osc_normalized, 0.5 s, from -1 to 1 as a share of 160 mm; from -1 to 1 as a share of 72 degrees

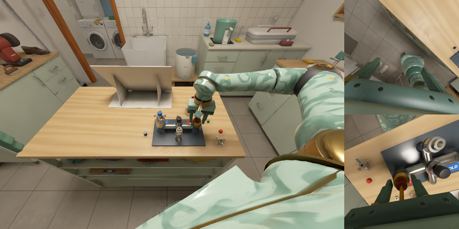R 390 -306 98, 0 0 -100, 56 83 0, 50. L 413 303 281, 0 0 -100, 0 -100 0, 110. Base. Head -27 48. Camera 130 -36 539, 59 -30 -75, -45 -89 0

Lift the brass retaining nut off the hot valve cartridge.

[0.000, 0.001, 0.002, 0.001, 0.000, -0.812, 0.10, 0.000, 0.000, 0.000, 0.000, 0.000, 0.000, -1.00, 0.000, 0.000, 0.000, 0.000, 0.000]
